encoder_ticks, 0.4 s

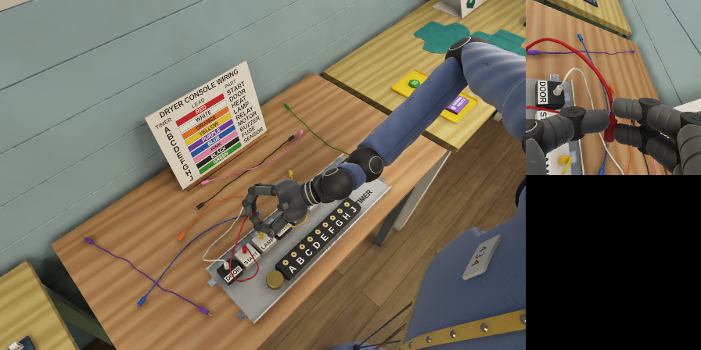R joints 35 66 -82 138 12 -47 107, 592 -153 204, 73 40 -55, 68 -50 53, 3, tips 0 -16 159, 15 7 159, -15 12 160. Torso joints 893. Base. Camera 307 243 1031, 31 -52 -80, -87 -49 -2
2448,2795,1118,3614,2184,1513,3266,3,0,-16,159,15,7,159,-15,12,160,893,0,0,2048

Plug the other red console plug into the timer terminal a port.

2264,2794,1091,3636,2533,1696,3188,0,0,-10,155,15,4,158,-15,5,157,893,0,0,2048
